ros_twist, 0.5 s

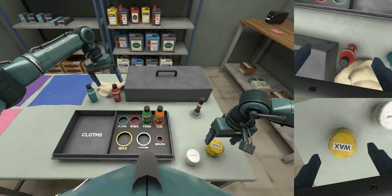R 331 -276 89, 0 0 -100, 1 100 0, 85. L 591 181 168, -8 -27 -96, 10 95 -28, 110. Base. Head 0 45. Camera 111 0 539, 71 0 -71, 0 -100 0

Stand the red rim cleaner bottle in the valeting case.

right_twist: {linear: {x: 0.000, y: 0.000, z: 0.000}, angular: {x: 0.00, y: 0.00, z: 0.00}}
right_gripper: {position: 0.085}
left_twist: {linear: {x: 0.062, y: -0.010, z: 0.039}, angular: {x: 0.46, y: -0.09, z: 0.14}}
left_gripper: {position: 0.110}
cmd_vel: {linear: {x: 0.000, y: 0.000}, angular: {z: 0.000}}
head: {pan: 0.00, tilt: 0.00}
